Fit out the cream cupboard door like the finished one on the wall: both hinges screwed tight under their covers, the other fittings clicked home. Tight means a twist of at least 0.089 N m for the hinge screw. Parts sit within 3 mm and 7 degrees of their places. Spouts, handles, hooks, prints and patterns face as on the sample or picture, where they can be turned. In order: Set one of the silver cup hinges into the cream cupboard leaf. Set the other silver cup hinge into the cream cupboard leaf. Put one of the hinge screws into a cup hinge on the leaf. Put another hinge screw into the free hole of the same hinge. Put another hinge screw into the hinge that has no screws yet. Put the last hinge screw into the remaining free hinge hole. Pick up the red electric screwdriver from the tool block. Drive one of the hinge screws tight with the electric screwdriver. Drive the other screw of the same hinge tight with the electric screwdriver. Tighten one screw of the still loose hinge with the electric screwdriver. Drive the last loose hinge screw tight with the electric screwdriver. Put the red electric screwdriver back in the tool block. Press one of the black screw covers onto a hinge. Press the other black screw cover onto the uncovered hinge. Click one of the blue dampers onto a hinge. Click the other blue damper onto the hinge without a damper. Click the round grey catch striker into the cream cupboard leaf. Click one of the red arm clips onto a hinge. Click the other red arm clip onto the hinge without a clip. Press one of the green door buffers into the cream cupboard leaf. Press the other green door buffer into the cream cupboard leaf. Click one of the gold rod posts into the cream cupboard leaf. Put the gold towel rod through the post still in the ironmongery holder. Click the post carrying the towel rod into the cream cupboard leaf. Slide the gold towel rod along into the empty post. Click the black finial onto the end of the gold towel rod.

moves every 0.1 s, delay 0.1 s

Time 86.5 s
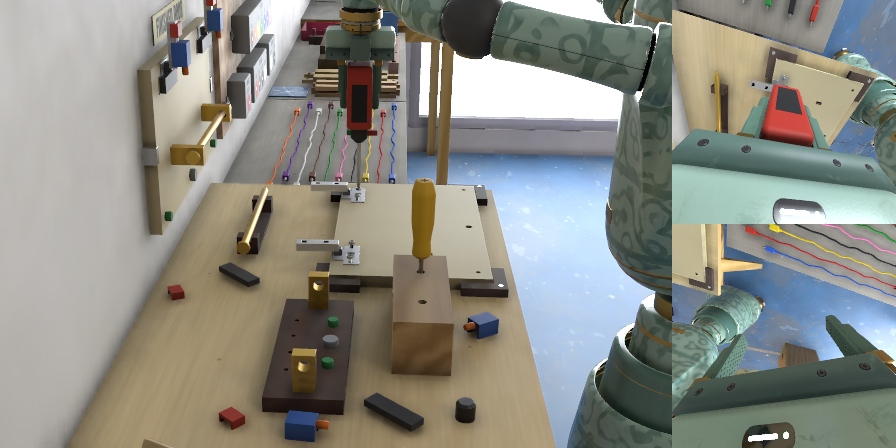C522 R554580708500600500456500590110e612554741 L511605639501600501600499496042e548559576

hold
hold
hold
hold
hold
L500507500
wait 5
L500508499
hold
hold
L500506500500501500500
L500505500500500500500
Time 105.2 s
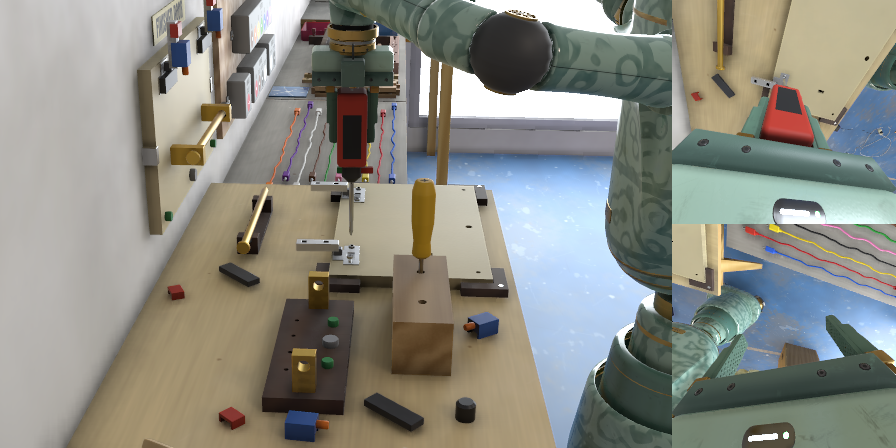C522 R553580708500600500456500590110e612553741 L507600577501600501600499500042e550556519

hold
L501499497
L500498493
L499496483500502500500
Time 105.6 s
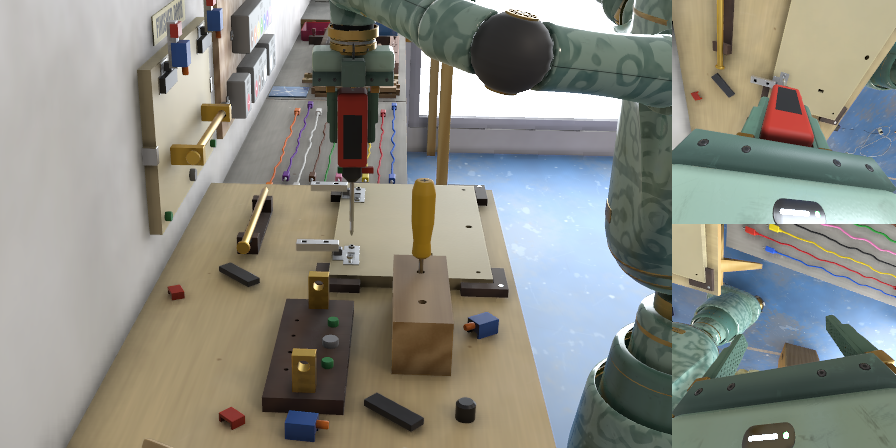C522 R553580708500600500456500590110e612553741 L507600576501600500600499499042e550556519

L499495475500503500500
L500497475500504500500
L500500479500503500500
L500501487
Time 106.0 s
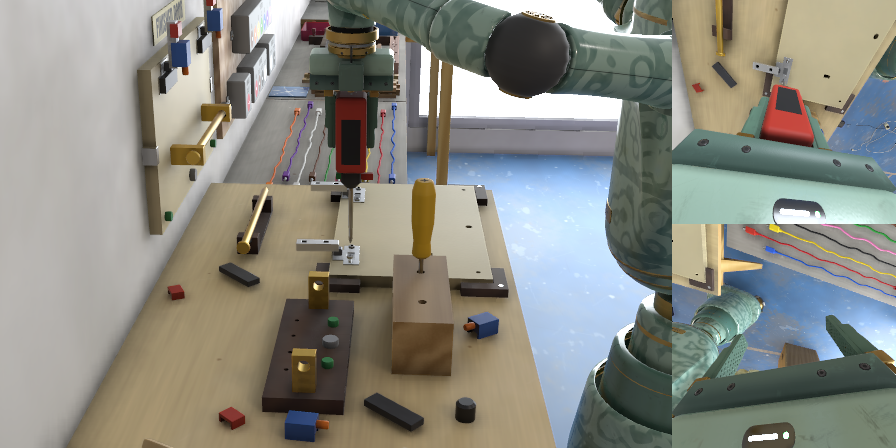C522 R553580708500600500456500590110e612554741 L506599566501600501600499495042e553556513

L500501495
hold
hold
L501499500
hold
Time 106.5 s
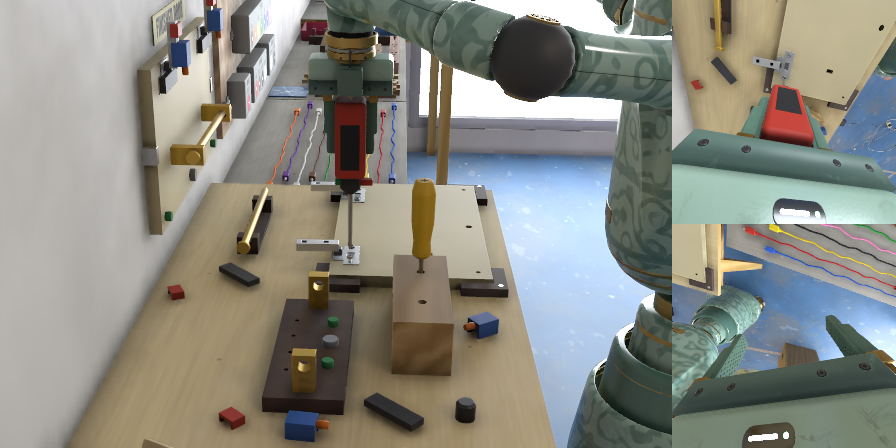C522 R553580708500600500456500590110e612554741 L506600564501600501600499494042e554556510

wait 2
L501500500
L501503500
L501505499
L501506499501501501500
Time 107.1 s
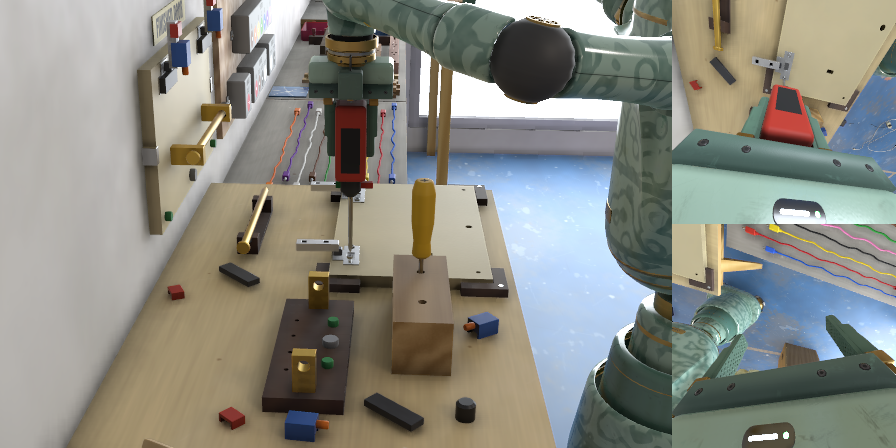C522 R553580708500600500456500590110e612554741 L506601564501600501600499494042e554557510

L501506500
L502505500500500500500
L501506500
L500508500
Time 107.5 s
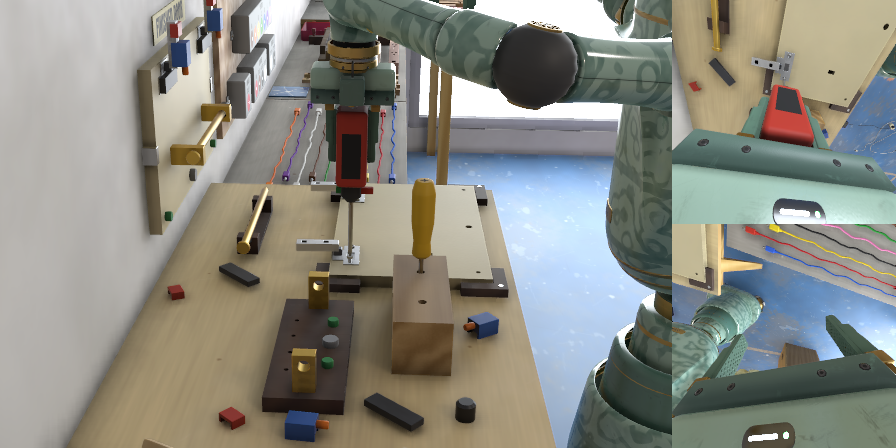C522 R554580708500600500456500590110e612553741 L506603564500600501600500494042e555558509

L500509499
hold
L500509499
hold
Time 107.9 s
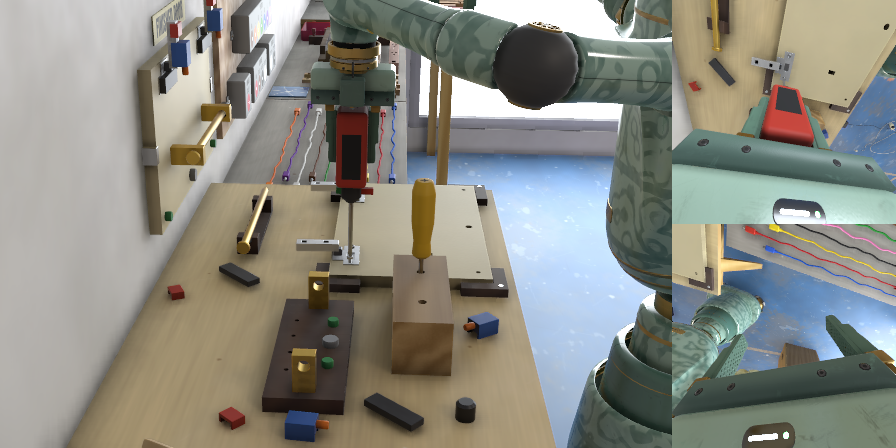C522 R554580708500600500456500590110e612554741 L506603564500600501600500494042e555558509

hold
hold
hold
L500508500
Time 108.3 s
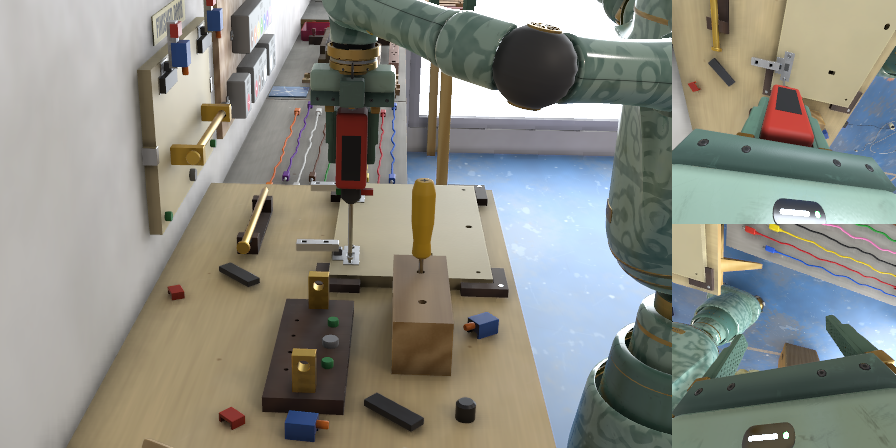C522 R554580708500600500456500590110e612554741 L506603564500600501600500494042e554558509

hold
hold
L500508499
hold
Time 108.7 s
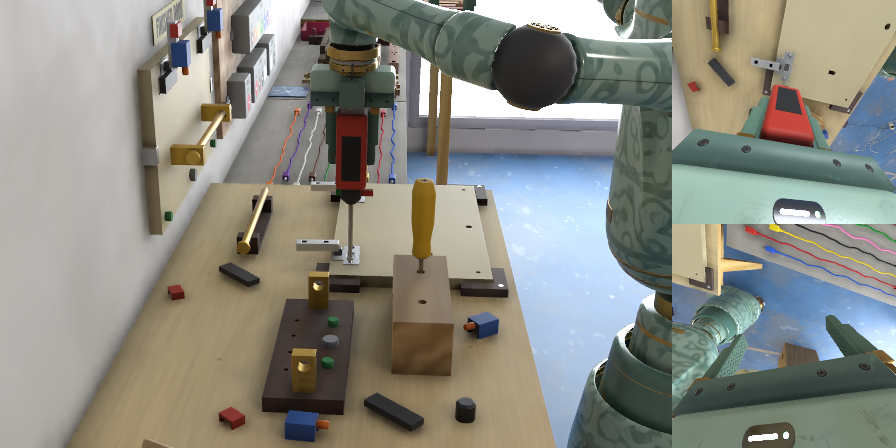C522 R554580708500600500456500590110e612554741 L506604564500600501600500494042e554558509

hold
hold
hold
hold
